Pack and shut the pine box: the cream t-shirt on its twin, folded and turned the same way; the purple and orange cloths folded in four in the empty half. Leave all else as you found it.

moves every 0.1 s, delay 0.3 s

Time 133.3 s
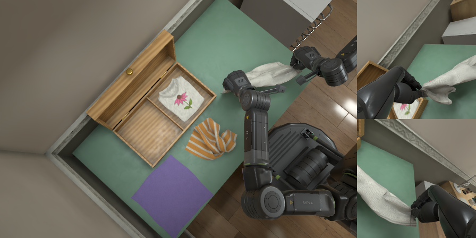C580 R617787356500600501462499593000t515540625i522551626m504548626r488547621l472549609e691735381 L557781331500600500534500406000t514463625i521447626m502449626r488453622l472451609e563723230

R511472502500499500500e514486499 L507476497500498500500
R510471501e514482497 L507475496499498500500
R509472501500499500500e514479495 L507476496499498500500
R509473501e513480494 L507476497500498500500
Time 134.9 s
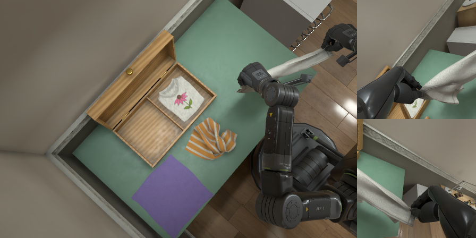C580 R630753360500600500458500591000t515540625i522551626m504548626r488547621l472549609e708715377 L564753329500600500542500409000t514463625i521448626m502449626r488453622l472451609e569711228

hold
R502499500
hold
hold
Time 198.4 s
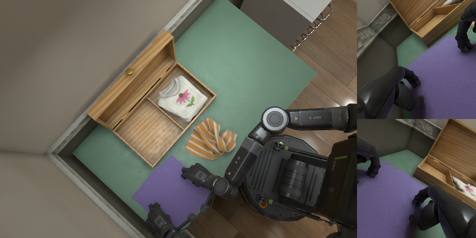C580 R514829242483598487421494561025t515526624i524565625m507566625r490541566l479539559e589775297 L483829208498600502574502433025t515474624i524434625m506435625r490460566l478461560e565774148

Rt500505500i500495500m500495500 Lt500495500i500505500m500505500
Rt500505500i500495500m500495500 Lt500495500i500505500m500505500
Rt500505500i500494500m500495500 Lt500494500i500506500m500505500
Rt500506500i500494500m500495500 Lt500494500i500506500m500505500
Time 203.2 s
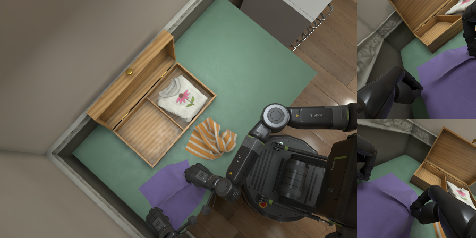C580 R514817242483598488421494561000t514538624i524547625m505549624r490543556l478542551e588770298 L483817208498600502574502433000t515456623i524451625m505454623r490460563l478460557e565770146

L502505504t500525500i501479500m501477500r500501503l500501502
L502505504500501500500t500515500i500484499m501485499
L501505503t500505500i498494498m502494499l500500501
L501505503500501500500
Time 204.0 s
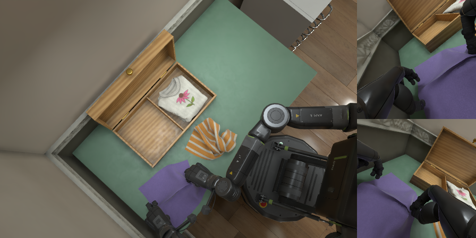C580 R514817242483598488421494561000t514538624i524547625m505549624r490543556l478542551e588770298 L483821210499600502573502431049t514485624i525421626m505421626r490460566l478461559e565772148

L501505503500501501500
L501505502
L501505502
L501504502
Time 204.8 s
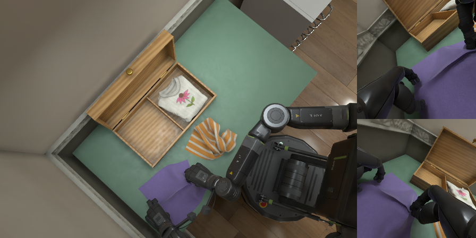C580 R514817242483598488421494561000t514539624i524547625m505549624r490543556l478542551e588770299 L483826212498600502571503430047t515484624i524422626m506423625r490460566l478461559e564773149

hold
L502501501
L502504502499500499500
L503505502
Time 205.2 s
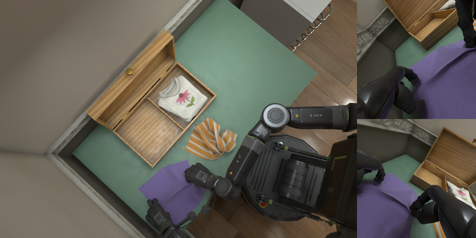C580 R514817242483598488421494561000t514539624i524547625m505549624r490543556l478542551e588770299 L483827212498600502571503430047t515484624i524422626m506423625r490460566l478461559e564773149

L502503502
L502502501t501499500
hold
hold
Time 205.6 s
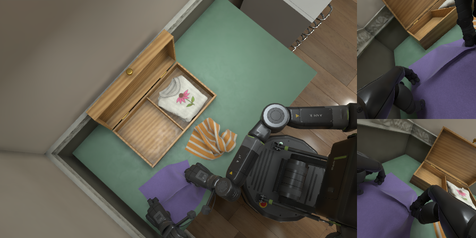C580 R514817242483598488421494561000t514539624i524547625m505549624r490543556l478542551e588770299 L483829212499600501571501430047t514484624i524422626m506423625r490460566l478461559e564774150

Lt501495500i500506499m500504500
hold
Li500506500m500504501
R501498500 Li500504500m500504500
Lt501495500i500504500m500505500
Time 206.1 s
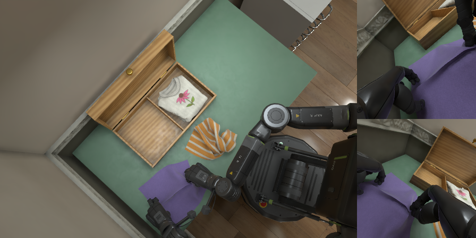C580 R514817242483598488421494561000t514539624i524547625m505549624r490543556l478542551e588770298 L483829212499600501571501430044t514484624i524426625m506425625r490460566l478461559e564774150

Li500505500m500505500
Lt501495500i500504500m500505500
Lt501495500i500505500m500505500
Lt501495500i500505500m500505500
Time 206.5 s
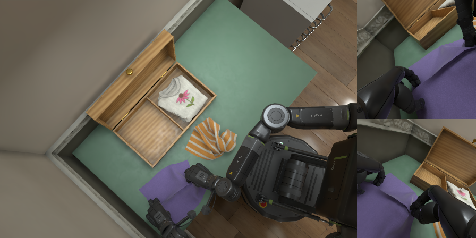C580 R514817242483598488421494561000t514539624i524547625m505549624r490543556l478542551e588770298 L483829212499600501571501430036t514482624i524431625m506430625r490460566l478461559e564774150

R501499501 Lt501494500i500505500m500505500
L501502501i500505500m500505500
Lt500493500i500505500m500505500
Lt500493500i500505500m500505500
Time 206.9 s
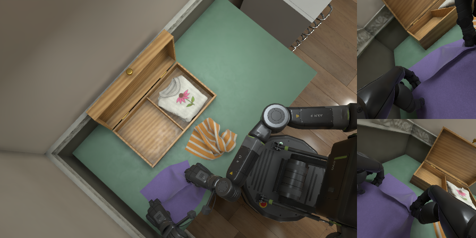C580 R514817242483598488421494561000t514539624i524547625m505549624r490543556l478542551e588770298 L484829212499600501571501430028t515480625i524438625m506436625r490460566l478461559e564774150

Lt500493500i500505500m500505500
Lt501492500i500505500m500505500
Lt501491499i499506500m500505500
Lt501491499i499506499m500505500
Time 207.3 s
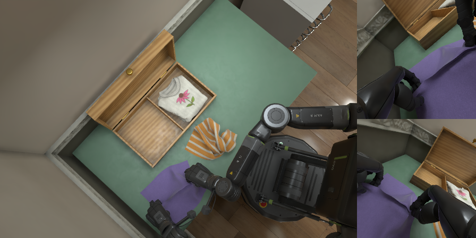C580 R514817242483598488421494561000t514539624i524547625m505549624r490543556l478542551e588770298 L483829212499600501571501430018t514476625i524444625m506442625r490460566l478461559e564774150

Lt501492500i500506499m500505500
Lt500497500m500506500
Lt501491497i499503499m499504498
Lt502476491i496509496m499510494r500499498l500500498
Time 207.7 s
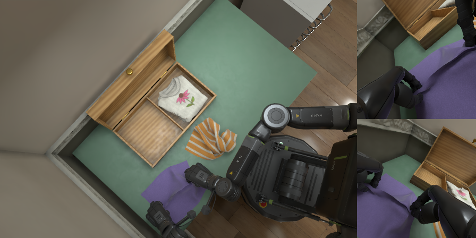C580 R514817242483598488421494561000t514539624i524547625m505549624r490543556l478542551e588770298 L483829212499600501571501430006t515469625i524450625m507448626r490460566l478461559e564774150

Lt504464484i494515493m498515490r500500497l501500497
Lt505462481i494517491m498516490
Lt505462482m497515491r500500497l501499497
Lr500500497
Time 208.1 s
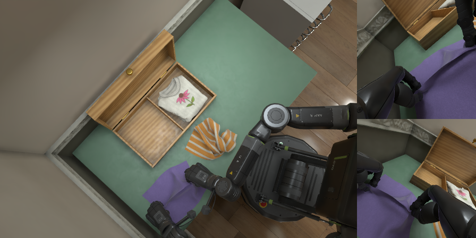C580 R514817242483598488421494561000t514539624i524547625m505549624r490543556l478542551e588770298 L483829212499600501571501430000t515466624i523453625m507452624r490459565l478461558e564774150

Lm498515491l500500498
Lr499500497l500500498
Ll500500498
Lr500499497l500499498
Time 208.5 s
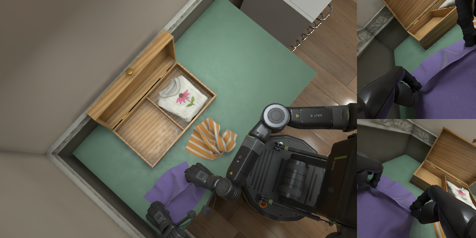C580 R514817242483598488421494561000t514539624i524547625m505549624r490543556l478542551e588770298 L483829212499600501571502430000t515465624i524453625m506453624r491460561l479460555e564774150

Lr500499498
Ll500499499
Lr500499499l500499499
hold
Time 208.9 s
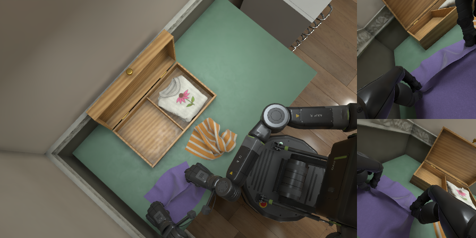C580 R514817242483598488421494561000t514539624i524547625m505549624r490543556l478542551e588770298 L483829212499600501571502430000t515465624i524453625m506453624r490459557l478459552e564774150

L502500500r500499499
R501496502 L502495500500500501500r499499499
R502494504501501500500 L501489500501499501500
R502492505 L501482500r500499499
R503491505501501500500 L501477500501499502500
R503490506502501500500 L501475500502498502500
R502489507 L500475500502498502500
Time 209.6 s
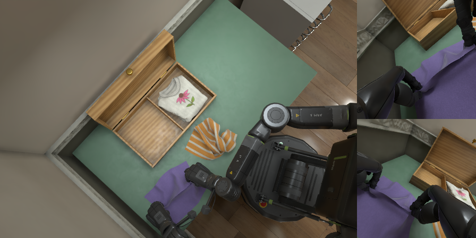C580 R514816243483598488421493561000t514539624i525547625m505549624r490543556l478542551e588769299 L483827212498600502572503430000t515464624i524453625m506453624r490458556l478459551e564773149

R501488508503501501500e499490500 L499475501503498503500
R499486509505501502500 L498474503504499505500
R497484509507501504500 L496475504505499506500
R496483510508502505500 L495477505506499507500
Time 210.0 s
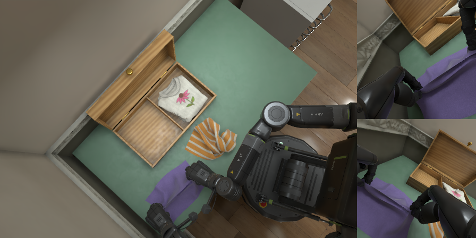C580 R514812245482598491422492562000t514539624i525547625m505549624r490543556l478542551e587767300 L483817212496600504573506432000t515464624i524453625m506453624r490457556l478459551e565770147

R495482511508502506500 L493478505507499507500
R495481511508502506500 L493479505507499507500
R495483511507502505500 L494479505506499507500
R496484510507502505500 L495481505505498507500e501496497
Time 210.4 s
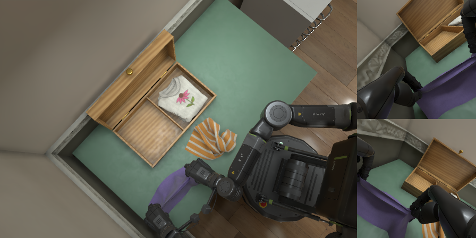C580 R512806249477597500424482563000t514539624i525547625m505548624r490543556l478542551e587762299 L481808214487598512573517434000t515464624i524453625m506453624r490457556l478459551e566769145

R496486510507501504500 L495482504505498506500
R497488508506501503500 L495485503505499505500
R499492507 L497490501
R501496504501501501500 L499496499501500502500
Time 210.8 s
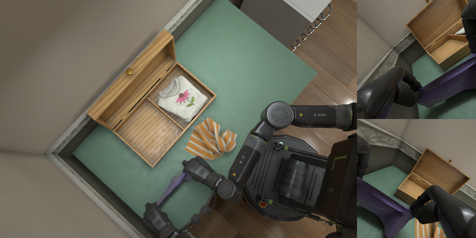C580 R509800252470595510427470562000t514539624i525547625m505548624r490543556l478542551e587759298 L478801217478596519572529437000t515464624i524453625m506453624r490457556l478459551e567768144

R502499503
hold
hold
hold
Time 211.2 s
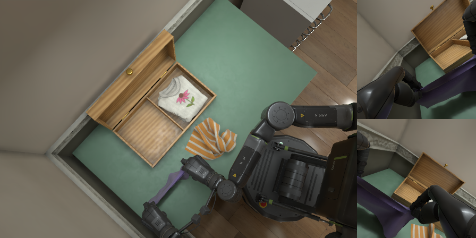C580 R508797254467594514429466561000t514539624i525547625m505548624r490543556l478542551e587758298 L477797218474594523571534438000t515464624i524453625m506453624r490457556l478459551e567768144

Rm499485491
hold
hold
hold
